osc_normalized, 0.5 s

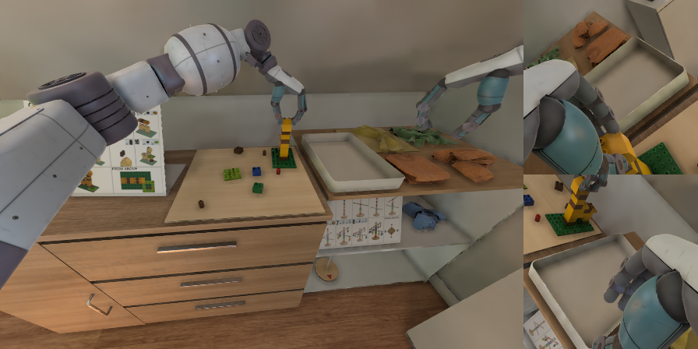R 758 -332 1090, 0 0 -100, 71 70 0, 45, tips 21 25 153, 30 90 154, 6 90 154. L 887 52 1038, 0 -2 -100, -14 99 -2, 25, tips 22 -33 153, 30 -79 154, 6 -79 154. Base. Camera 262 17 1250, 79 16 -59, 20 -98 0

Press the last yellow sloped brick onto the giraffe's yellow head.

[0.000, 0.000, 0.000, 0.000, 0.000, 0.000, 0.24, 0.000, 0.000, 0.000, 0.000, 0.000, 0.000, 0.000, 0.000, 0.000, -0.003, -0.002, 0.013, 0.000, 0.000, 0.000, 0.53, -0.016, 0.193, 0.062, 0.001, -0.127, 0.036, -0.005, -0.084, 0.028, 0.000, 0.000, 0.000]
